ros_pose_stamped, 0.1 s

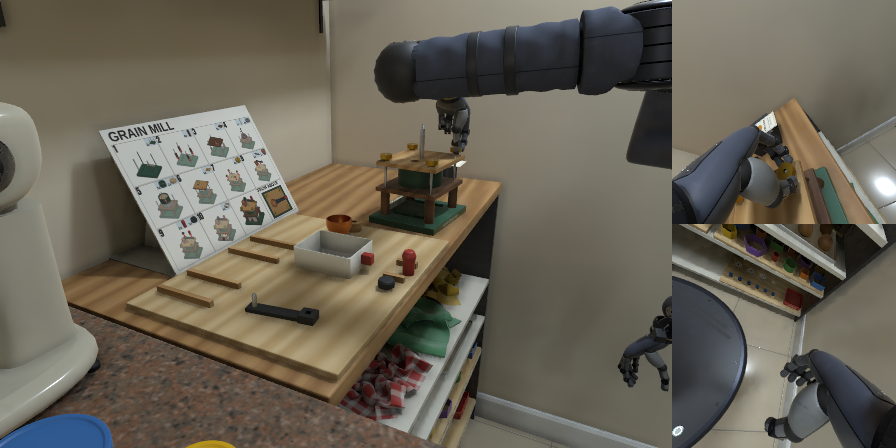R 96 -290 488, -37 0 -93, 93 0 -37, 60, tips 15 9 125, 21 84 126, 4 85 125, -12 85 122, -28 87 109. L 527 -13 1071, 0 1 -100, -40 92 1, 18, tips 17 -31 124, 23 -62 125, 7 -65 125, -10 -40 59, -21 -40 53. Camera -155 956 1308, 71 -61 -35, -65 -76 -1
right_pose: {position: {x: 0.0956, y: -0.2903, z: 0.4877}, orientation: {x: -0.695, y: -0.694, z: 0.133, w: 0.134}}
right_gripper: {position: 0.0603}
right_thumb: {thumb_x: 0.0150, thumb_y: 0.0092, thumb_z: 0.1245}
right_index: {index_x: 0.0210, index_y: 0.0844, index_z: 0.1257}
right_middle: {middle_x: 0.0041, middle_y: 0.0847, middle_z: 0.1254}
right_ring: {ring_x: -0.0124, ring_y: 0.0849, ring_z: 0.1217}
right_little: {little_x: -0.0275, little_y: 0.0867, little_z: 0.1094}
left_pose: {position: {x: 0.5273, y: -0.0134, z: 1.0709}, orientation: {x: -0.206, y: 0.979, z: 0.006, w: 0.002}}
left_gripper: {position: 0.0179}
left_thumb: {thumb_x: 0.0169, thumb_y: -0.0309, thumb_z: 0.1238}
left_index: {index_x: 0.0235, index_y: -0.0625, index_z: 0.1248}
left_middle: {middle_x: 0.0066, middle_y: -0.0649, middle_z: 0.1252}
left_ring: {ring_x: -0.0096, ring_y: -0.0400, ring_z: 0.0594}
left_little: {little_x: -0.0211, little_y: -0.0397, little_z: 0.0534}

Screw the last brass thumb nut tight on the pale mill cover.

right_pose: {position: {x: 0.0959, y: -0.2903, z: 0.4876}, orientation: {x: -0.695, y: -0.694, z: 0.133, w: 0.135}}
right_gripper: {position: 0.0601}
right_thumb: {thumb_x: 0.0152, thumb_y: 0.0090, thumb_z: 0.1245}
right_index: {index_x: 0.0210, index_y: 0.0837, index_z: 0.1256}
right_middle: {middle_x: 0.0040, middle_y: 0.0842, middle_z: 0.1254}
right_ring: {ring_x: -0.0125, ring_y: 0.0854, ring_z: 0.1217}
right_little: {little_x: -0.0275, little_y: 0.0865, little_z: 0.1094}
left_pose: {position: {x: 0.5287, y: -0.0139, z: 1.0718}, orientation: {x: -0.024, y: 1.000, z: 0.003, w: 0.000}}
left_gripper: {position: 0.0030}
left_thumb: {thumb_x: 0.0140, thumb_y: -0.0454, thumb_z: 0.1188}
left_index: {index_x: 0.0226, index_y: -0.0562, index_z: 0.1227}
left_middle: {middle_x: 0.0059, middle_y: -0.0562, middle_z: 0.1216}
left_ring: {ring_x: -0.0096, ring_y: -0.0411, ring_z: 0.0573}
left_little: {little_x: -0.0211, little_y: -0.0407, little_z: 0.0517}
